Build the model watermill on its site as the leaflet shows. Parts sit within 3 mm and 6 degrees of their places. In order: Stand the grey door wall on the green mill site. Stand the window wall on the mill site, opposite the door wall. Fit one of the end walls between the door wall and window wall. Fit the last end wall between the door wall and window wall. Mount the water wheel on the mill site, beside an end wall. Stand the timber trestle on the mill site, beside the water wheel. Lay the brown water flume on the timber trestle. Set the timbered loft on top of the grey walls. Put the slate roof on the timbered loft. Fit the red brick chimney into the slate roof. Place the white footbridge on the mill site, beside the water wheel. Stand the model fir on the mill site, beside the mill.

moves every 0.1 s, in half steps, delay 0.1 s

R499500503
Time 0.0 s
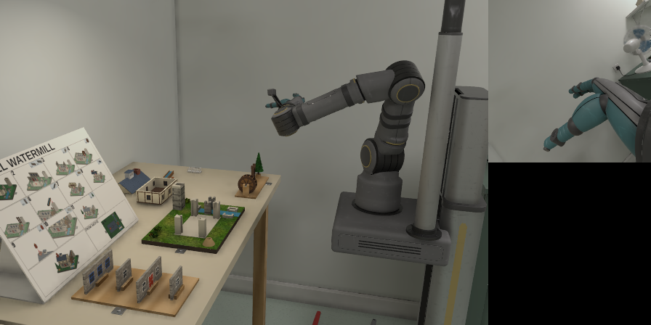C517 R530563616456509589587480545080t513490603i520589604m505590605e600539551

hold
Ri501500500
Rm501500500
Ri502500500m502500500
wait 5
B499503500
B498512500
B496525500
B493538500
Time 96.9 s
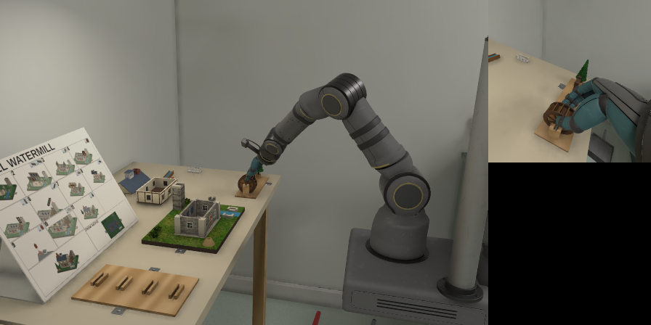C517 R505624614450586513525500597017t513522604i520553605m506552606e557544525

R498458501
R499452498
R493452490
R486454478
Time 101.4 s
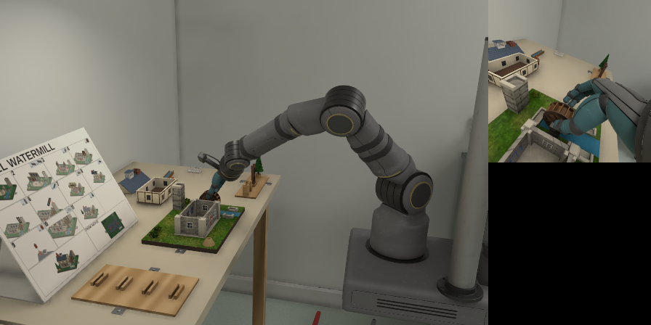C517 R477623572451586514524498597034t513516604i520562606m506563605e553548500

R518464501
R520458504
R519464513
R516472521
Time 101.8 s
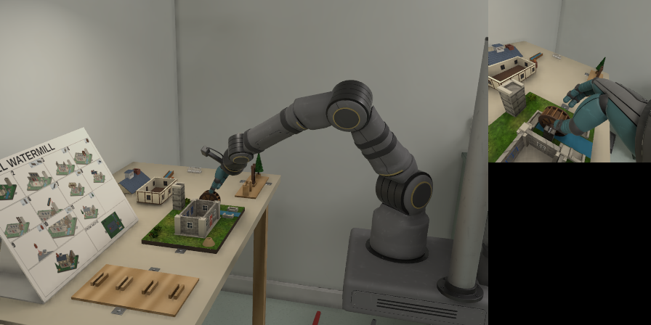C517 R479618572451586513524498597034t513516605i520562606m506563605e557545501

R511484519
hold
hold
hold
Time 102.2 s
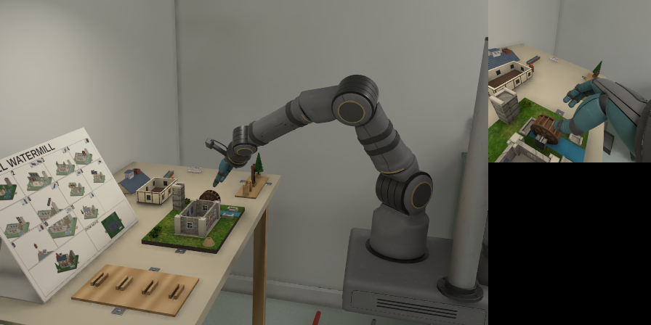C517 R482614575451586513524498597034t513516605i520562606m506563605e559542502

Ri500501500
Rt500497501i499504501m499496499
Rt500489501i497513501m499484489
Rt500481500i496518500m499477475
Rt500478498i496519498m500479463
Rt500483498i495515497
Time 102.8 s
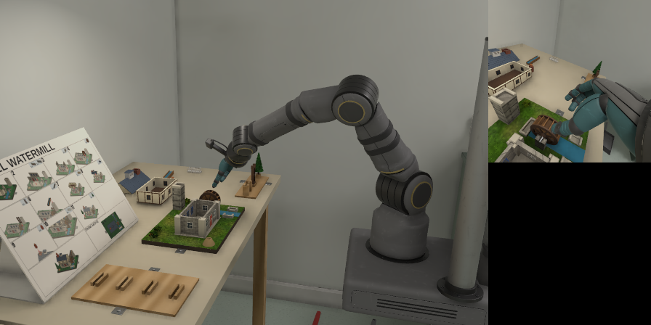C517 R482614575451586514524498597044t513503605i517577607m504543588e559542502

Rt500490498m501498484
Rm500498494
Rm500500496
hold
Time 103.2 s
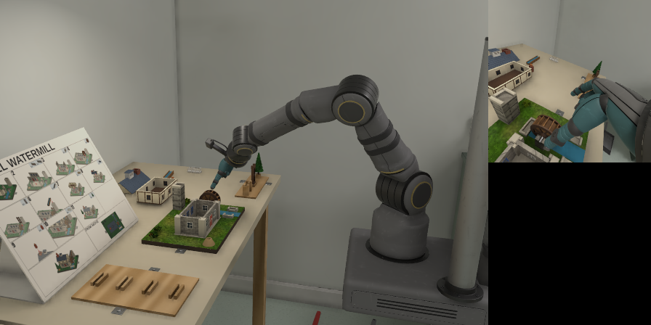C517 R482614575451586514524498597060t513490603i513588604m505537565e559542502

hold
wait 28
R512496521t500507501i500493501
R526492543t500513501i500487501
R546488573499500503500t500516501i500484501
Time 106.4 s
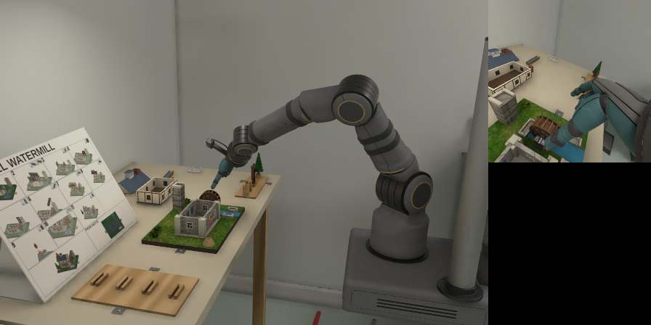C517 R483614576451586514524498597055t513493604i513584605m505537563e559542503

R559486592500500504500t500513500i500487500
R568486607501502506500t500506500i500494500
R572486615501502506500t500506500i500495500
R572488616501500506500t500506500i500495500m500500499
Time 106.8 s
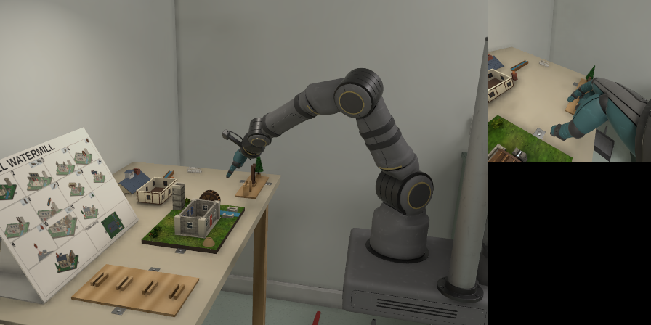C517 R494611595449585514525499597033t513507604i513570605m505537563e563539511

R572490616500500504500t500502500i500498500
R572494616500500504500t500501500i500498500
R570496615500502504500i500501500
R567502614501502506500m500500501
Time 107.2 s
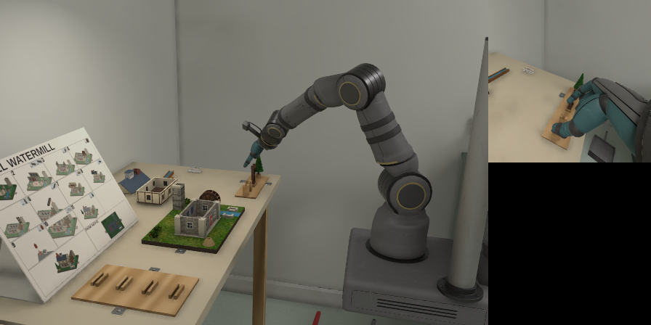C517 R506610612447584514525500597029t513510604i513567605m505537562e566538521

R560510609
R543520586500500504500
R527524560
R511520530
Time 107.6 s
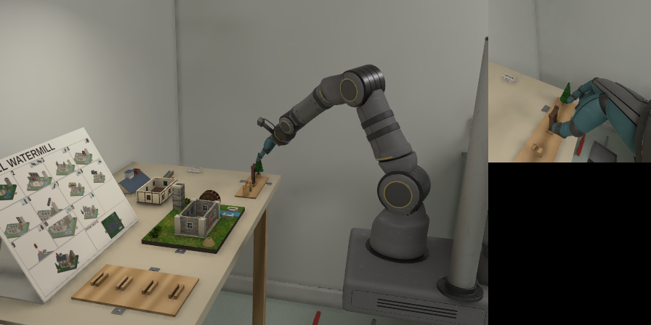C517 R515612629444582514525501597029t513511604i513568605m505537563e570539534

hold
hold
hold
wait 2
R490516502
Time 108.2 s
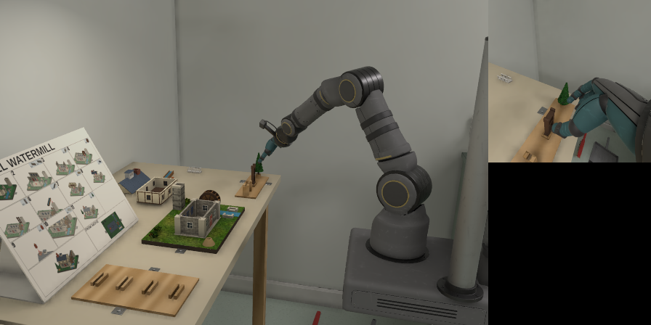C517 R516614632444582514525501597029t513511604i513568605m505537563e570540538

R481530506
R473542508
R471540509
R474536505
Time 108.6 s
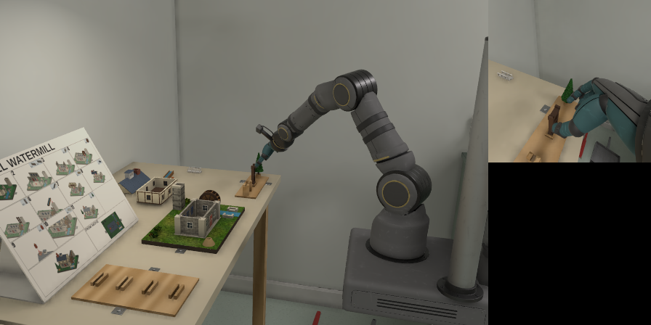C517 R513619633444582514525501597029t513511604i513568605m505537563e567543540

R478532505
R486522502
hold
hold
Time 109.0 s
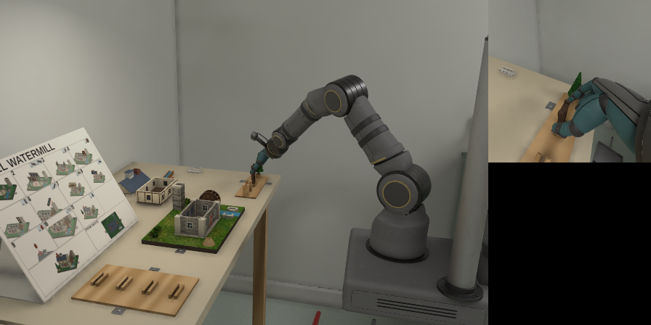C517 R509624634444582514525501597029t513511604i513568605m505537563e562547542

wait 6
Rt500505500i500495500
hold
Rt500505500
Rt500504500i500495500
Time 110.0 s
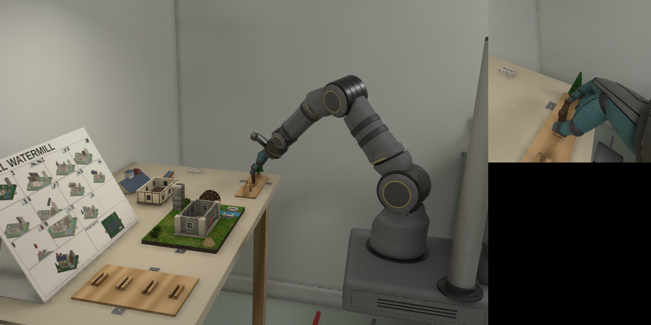C517 R509624634444582514525501597024t513513605i513564605m505537563e562547542

Rt500504500
Rt500504500i500496500
Rt500504500i500496500
Rt500504500i500496500
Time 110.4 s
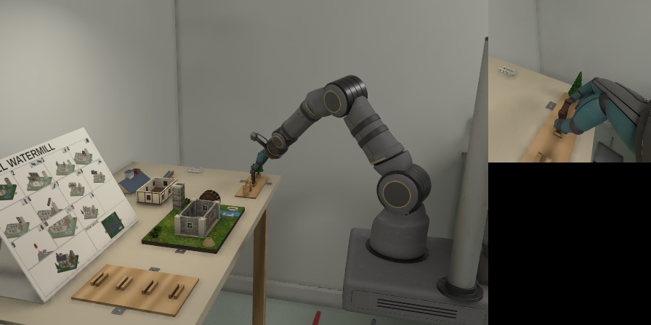C517 R509624634444582514525501597018t513518605i513560605m505537563e562547542

Rt500504500i500496500
Rt500501500i500499500
Rt500504499i500496499m500500499
Rt501508498i501492498m500500497
R497490499t501510498i501491498
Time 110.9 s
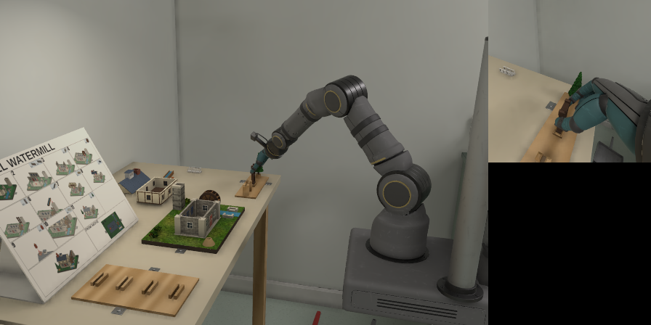C517 R509624634444582514525501597014t513520605i513557605m505537563e562547542

R497476499i501490498m500500497
R491460489m500500497
R481448471t500509498
R464442448m500500497
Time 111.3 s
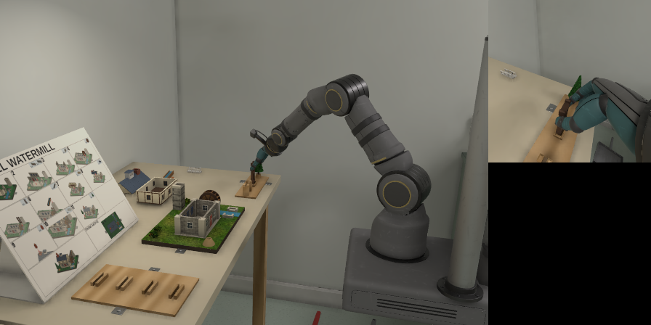C517 R509621633444582514525501597012t513521605i513556605m505537559e563546541

R448442429
R437446414e492482429
R431450406m500500498e493486431
R430456404e494490434
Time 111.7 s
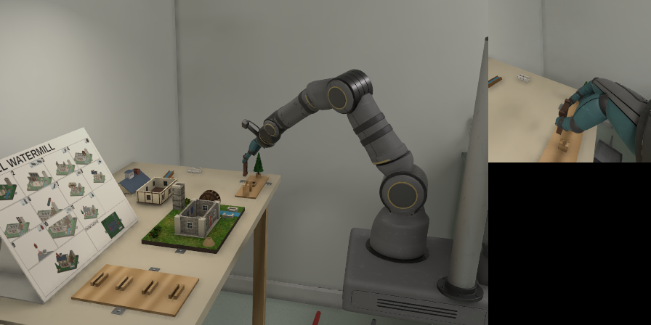C517 R501611622444582514525501597012t513521604i513556605m505537556e562542530

R429462402e492496438
R427470401m500500498e490500443
R427476401e488504449
R426486400e485508452
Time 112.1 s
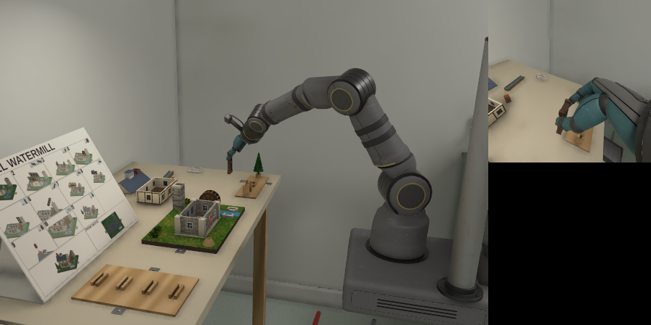C517 R488604605444582514525501597012t513521604i513556605m505537554e561541519

R428496399e479514454
R427512401e473520455
R430530404e465528457
R440552420e460534461
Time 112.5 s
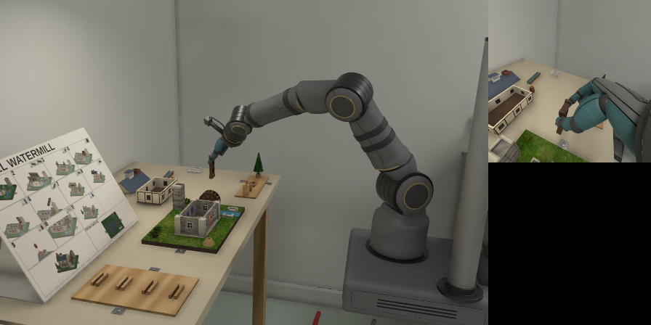C517 R475603588444582514525501597012t513521604i513556605m505537553e557543511

R455568439e461538467
R472570462e465536476
R487558482500500500500e476528485
R498538495e485516491
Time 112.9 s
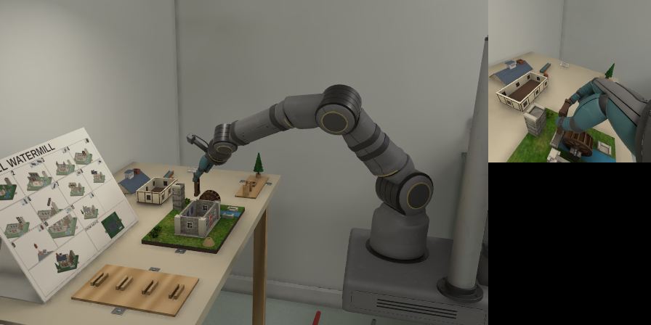C517 R466613576444582514525501597012t513521604i513556605m505537553e551549505

R500518500
hold
hold
hold
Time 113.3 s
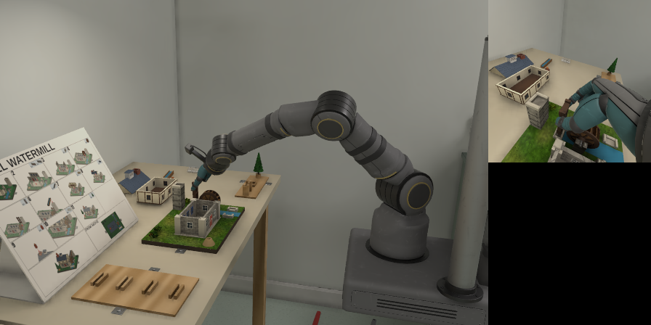C517 R466618575444582514525501597012t513521604i513556605m505537553e549551503

hold
hold
hold
R502500504
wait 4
R500506500
R500514500503500501500
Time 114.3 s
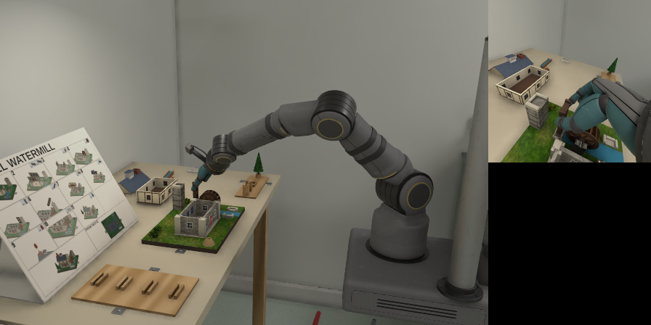C517 R466618575444582514525501597012t513521604i513556605m505537553e549551504

R500518500
R500518500
R498516501
R501514502
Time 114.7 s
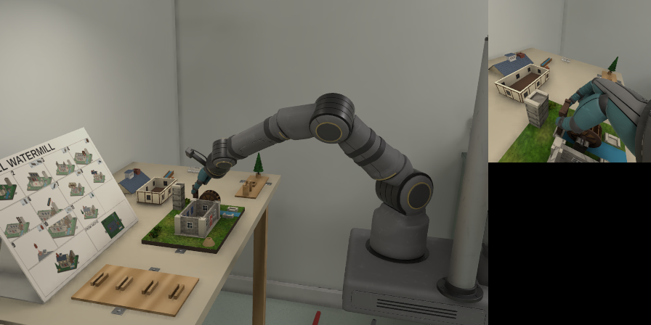C517 R466621575444581515525499597012t513521604i513556605m505537553e547553502

R501510502
hold
hold
hold
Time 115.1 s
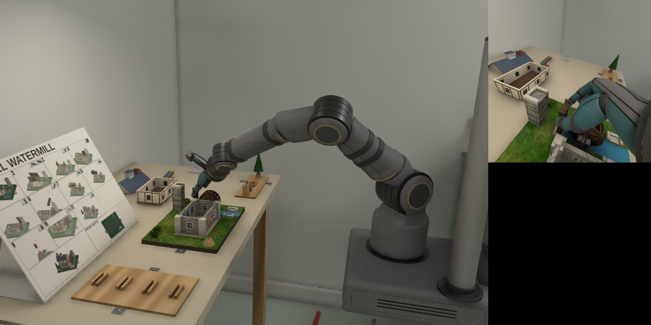C517 R466623575444581515525499597012t513521604i513556605m505537553e547553502

R498500501t501505499i501495499
Rt499500500i500499500
Rt500499500i500501500
Rt500498500i500502500
Rt500498500i500502500
Rt500497500i500503500
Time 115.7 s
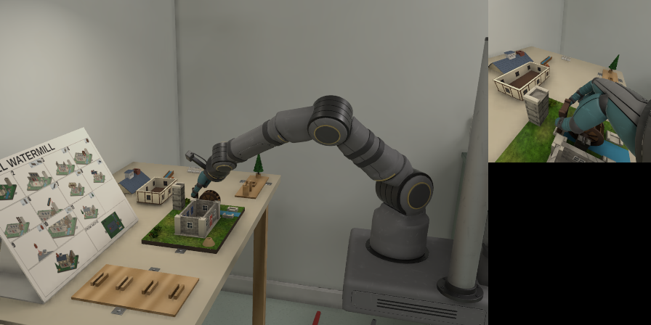C517 R466623575444581515525499597015t513519605i513558606m505537553e547554502

Rt500495500i500506500m500499503
R501500502m500499506
Rm500499506
Rm500500505
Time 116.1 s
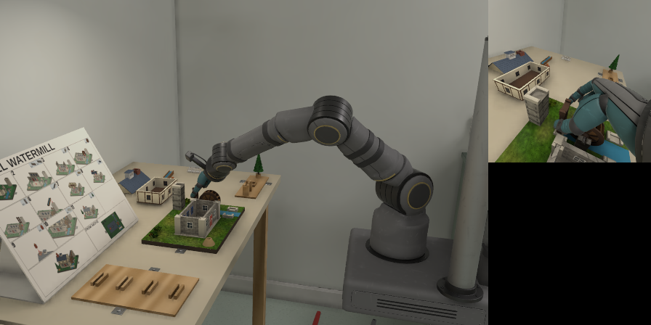C517 R466623575444581515525499597021t513516605i513563606m505536556e547554502

Rm500501504
hold
R504492500
R514480498m500500501
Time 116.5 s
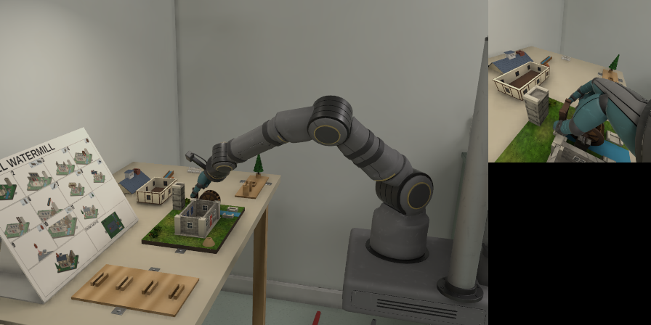C517 R466623575444581515525499597023t513514605i513565606m505537561e547554502

R522466495
R528458494
R524456494
R516456497
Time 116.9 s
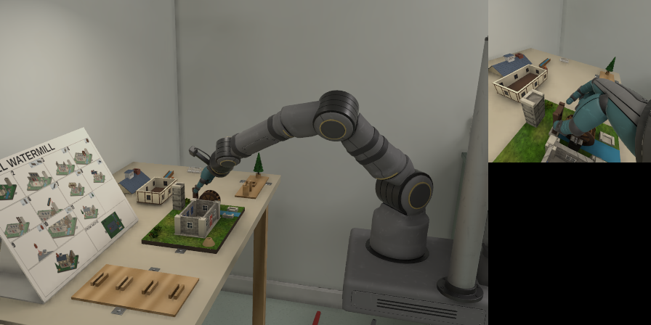C517 R469617574444581515525499597023t513514605i513565606m505537562e552549501

R507466501
R501478502
hold
hold
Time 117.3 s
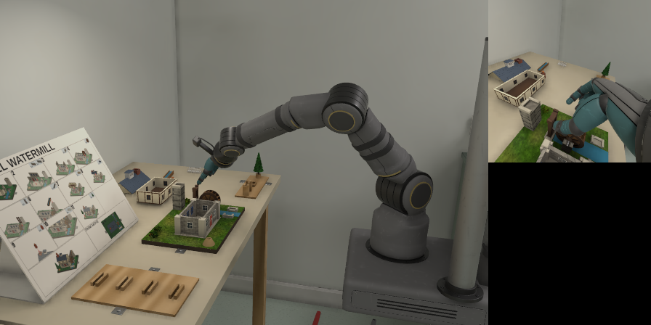C517 R471612574444581515525499597023t513514605i513565606m505537562e554546502

hold
hold
R501490502e502488504
R501474502e502472504
R501454502e502456504
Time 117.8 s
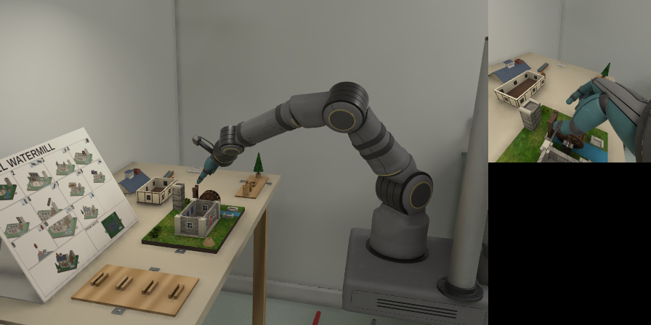C517 R471611574444581515525499597023t513514605i513565606m505537562e554546502

R500442500e503448501
R500440500e503446501
R500444500e503446501
R501450502e498450501
